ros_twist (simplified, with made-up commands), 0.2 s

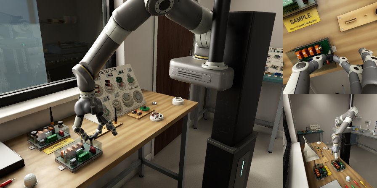R 296 484 81, 0 0 -100, -16 -99 0, 18, tips 0 -22 175, 30 97 175, 0 19 178, -30 99 175. Base. Camera -462 858 550, 71 -62 -32, -66 -75 1

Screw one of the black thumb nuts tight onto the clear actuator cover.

twist: {linear: {x: 0.001, y: 0.002, z: 0.000}, angular: {x: 0.00, y: 0.02, z: -0.98}}
gripper: {position: 0.020}
thumb: {thumb_x: 0.000, thumb_y: -0.037, thumb_z: 0.007}
index: {index_x: 0.000, index_y: 0.005, index_z: 0.000}
middle: {middle_x: 0.000, middle_y: 0.052, middle_z: 0.012}
ring: {ring_x: 0.000, ring_y: 0.008, ring_z: -0.004}
cmd_vel: {linear: {x: 0.000, y: 0.000}, angular: {z: 0.00}}
